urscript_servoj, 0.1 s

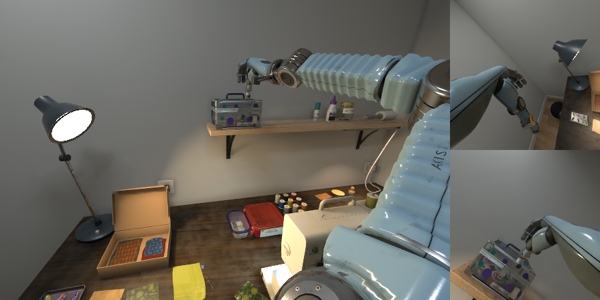R joints 58 137 -56 86 79 -15 43, 429 -705 635, 52 -38 -77, 62 -44 64, 60, tips 16 51 128, 25 127 128, 6 128 127, -12 128 123, -27 130 106. L joints 128 33 -56 56 69 -98 47, 598 -26 644, 0 0 -100, -100 0 0, 108, tips 16 -23 126, 25 -155 127, 6 -155 127, -11 -156 122, -28 -156 103. Torso joints 380. Camera 101 -78 630, 52 -79 -33, -83 -55 0
servoj([1.0180, 2.3859, -0.9796, 1.4976, 1.3807, -0.2691, 0.7450]) # right
rq_move(114) # right
set_thumb([0.016, 0.051, 0.128]) # right
set_index([0.025, 0.127, 0.128]) # right
set_middle([0.006, 0.128, 0.127]) # right
set_ring([-0.012, 0.128, 0.123]) # right
set_little([-0.027, 0.130, 0.106]) # right
servoj([2.2389, 0.5808, -0.9850, 0.9832, 1.2002, -1.7132, 0.8286]) # left
rq_move(0) # left
set_thumb([0.016, -0.023, 0.126]) # left
set_index([0.025, -0.155, 0.127]) # left
set_middle([0.006, -0.155, 0.127]) # left
set_ring([-0.011, -0.156, 0.122]) # left
set_little([-0.028, -0.156, 0.103]) # left
set_torso([0.380])

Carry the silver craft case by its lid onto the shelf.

halt
